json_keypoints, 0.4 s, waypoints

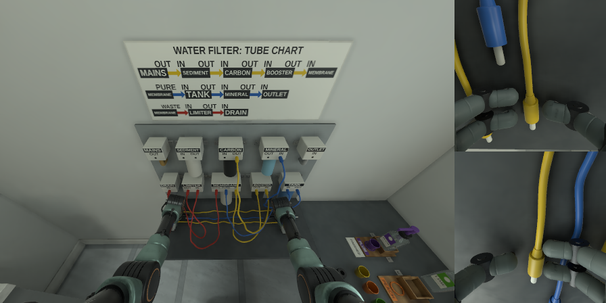R 509 -291 3, 7 -22 -97, 99 11 4, 23, tips 0 -21 129, 12 20 130, -12 19 130. L 520 282 6, 7 21 -98, -99 13 -4, 22, tips 0 20 130, 12 -19 131, -12 -19 131. Base. Head 0 41. Camera 138 0 861, 75 0 -66, 0 -100 0
{"right": {"points": [500.9, -265.2, 119.9, 487.5, -293.5, 2.1, 530.1, -288.6, 3.9], "thumb": [0.0, -20.5, 129.4], "index": [11.5, 19.6, 130.2], "middle": [-11.5, 19.5, 130.2]}, "left": {"points": [511.8, 257.0, 122.5, 499.3, 284.9, 4.6, 540.7, 279.6, 6.4], "thumb": [0.0, 19.9, 129.7], "index": [11.5, -18.9, 130.6], "middle": [-11.5, -19.1, 130.5]}, "base": [0.0, 0.0, 0.000], "head": [0.001, 0.714]}

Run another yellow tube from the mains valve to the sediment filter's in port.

{"right": {"points": [494.7, -264.0, 116.8, 480.7, -292.7, -0.8, 523.4, -287.9, 0.8], "thumb": [0.0, -20.8, 128.9], "index": [11.5, 19.4, 130.2], "middle": [-11.5, 19.9, 130.1]}, "left": {"points": [511.7, 255.3, 116.1, 498.5, 283.9, -1.5, 539.9, 278.6, -0.1], "thumb": [0.0, 19.8, 129.7], "index": [11.5, -19.4, 130.7], "middle": [-11.5, -19.0, 130.6]}, "base": [-0.1, 0.2, 0.000], "head": [0.001, 0.716]}
